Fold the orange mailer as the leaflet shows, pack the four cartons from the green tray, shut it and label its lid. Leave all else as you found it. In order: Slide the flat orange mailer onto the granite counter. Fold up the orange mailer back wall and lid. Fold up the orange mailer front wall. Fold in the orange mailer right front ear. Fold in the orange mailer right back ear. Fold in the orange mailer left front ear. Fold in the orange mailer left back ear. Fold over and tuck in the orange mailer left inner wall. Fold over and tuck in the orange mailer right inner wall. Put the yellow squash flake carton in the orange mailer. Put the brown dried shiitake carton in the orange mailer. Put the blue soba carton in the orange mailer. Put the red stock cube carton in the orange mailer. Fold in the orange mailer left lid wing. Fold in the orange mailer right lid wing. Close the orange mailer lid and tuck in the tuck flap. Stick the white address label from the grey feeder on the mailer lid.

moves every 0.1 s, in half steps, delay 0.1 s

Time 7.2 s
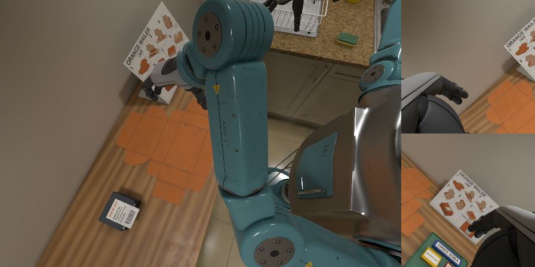C568 R554612389498600497406499534096t515488623i521606624m504606625e644590398 L481587305500600500595500468096t515512623i521394624m504394625e517584242

R481560557489508506500
R471576552488506502500
R456588538489502499500e457596523
R441596520493498498500e441596520
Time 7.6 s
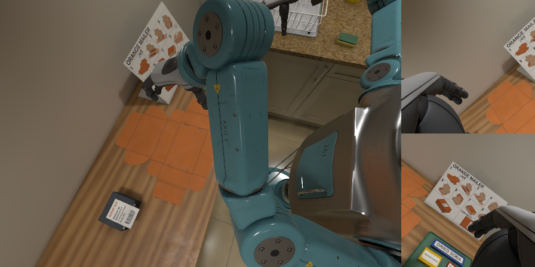C568 R549625400495599489408499539096t515488623i521606624m504606625e641606403 L481587305500600500595500468096t515512623i521394624m504394625e517584242

R427598497496492495500e420592512
R414590476502486493500e407578506
R408582457506482494500e402566497
R407570443513480494500e398548490
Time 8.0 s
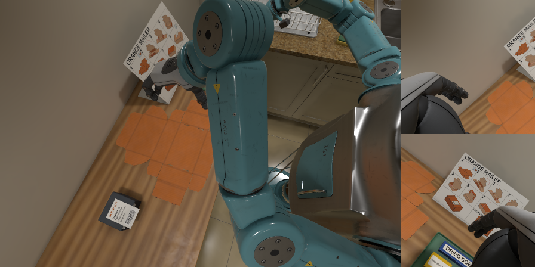C568 R533645399499599487405504532096t515488623i521606624m504606625e625624406 L481587305500600500595500468096t515512623i521394624m504394625e517584242

R413554435515478495500e402534485
R421538436517478494500e409520482
R436526441518480496500e424510481
R451518453516484499500e442502484
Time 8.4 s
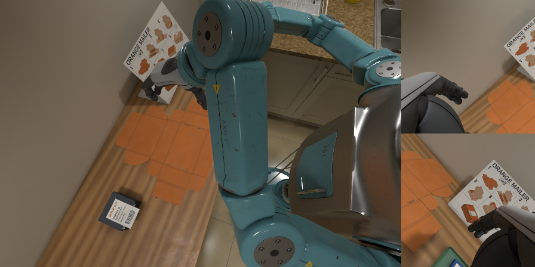C568 R516656386505600498402506517096t515488623i521606624m504606625e604632403 L481587305500600500595500468096t515512623i521394624m504394625e517584242

R468510467511490501500e459502486
R483504480506494500500e478500492
R494502494
hold
